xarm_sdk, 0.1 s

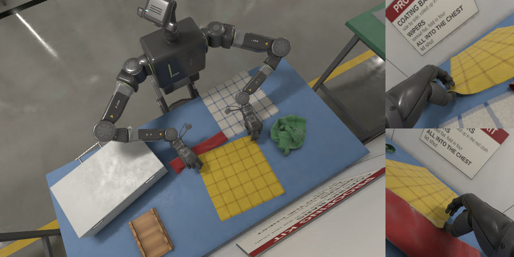R 506 -149 878, 40 16 -90, 89 18 42, 24, tips 15 27 125, 24 65 125, 7 66 125, -10 40 65, -21 39 60. L 515 182 876, 43 -7 -90, -90 0 -43, 13, tips 15 -33 125, 24 -61 125, 6 -62 125, -10 -41 64, -22 -40 58. Base. Camera 763 -231 2019, -36 12 -92, 46 89 -6
right.set_servo_cartesian([505.8, -148.7, 877.8, 154.8, -3.7, 103.5])
right.set_gripper_position(208)
right.move_thumb(14.8, 27.0, 124.5)
right.move_index(23.6, 65.4, 125.0)
right.move_middle(6.5, 65.6, 125.2)
right.move_ring(-10.0, 40.4, 64.5)
right.move_little(-21.5, 39.2, 59.5)
left.set_servo_cartesian([515.3, 181.6, 876.1, -154.5, -3.5, -92.0])
left.set_gripper_position(117)
left.move_thumb(15.0, -33.1, 124.6)
left.move_index(23.9, -61.0, 125.4)
left.move_middle(6.2, -61.6, 125.4)
left.move_ring(-10.0, -40.5, 64.2)
left.move_little(-21.8, -39.8, 58.2)
base.move(0.0, 0.0, 0.0)

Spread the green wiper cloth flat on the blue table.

right.set_servo_cartesian([500.4, -152.2, 883.7, 154.9, -3.7, 103.5])
right.set_gripper_position(248)
right.move_thumb(15.2, 24.9, 124.4)
right.move_index(23.5, 67.9, 125.1)
right.move_middle(6.5, 68.1, 124.8)
right.move_ring(-10.0, 40.4, 65.1)
right.move_little(-21.2, 39.2, 59.7)
left.set_servo_cartesian([509.0, 186.1, 880.0, -154.5, -3.5, -92.0])
left.set_gripper_position(247)
left.move_thumb(14.9, -24.8, 124.6)
left.move_index(23.3, -68.1, 125.4)
left.move_middle(6.2, -68.0, 124.9)
left.move_ring(-10.0, -40.5, 66.2)
left.move_little(-21.6, -39.8, 58.5)
